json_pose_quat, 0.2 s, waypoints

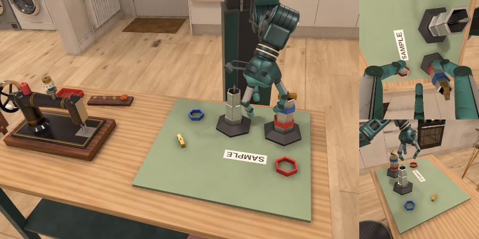R 476 -87 166, -1 5 -100, -57 82 4, 66, tips 0 -42 153, 36 21 152, -36 21 152. Base. Camera 1161 -284 713, -77 -5 -64, 3 99 -11
{"arm": {"position": [0.476, -0.087, 0.166], "rotation": [0.004, -0.299, 0.954, 0.023], "gripper": 0.066, "thumb": [0.000, -0.042, 0.153], "index": [0.036, 0.021, 0.152], "middle": [-0.036, 0.021, 0.152]}, "base": [0.000, 0.000, 0.000]}

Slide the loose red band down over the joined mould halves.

{"arm": {"position": [0.528, -0.060, 0.127], "rotation": [0.006, -0.357, 0.934, 0.011], "index": [0.036, 0.020, 0.152]}}
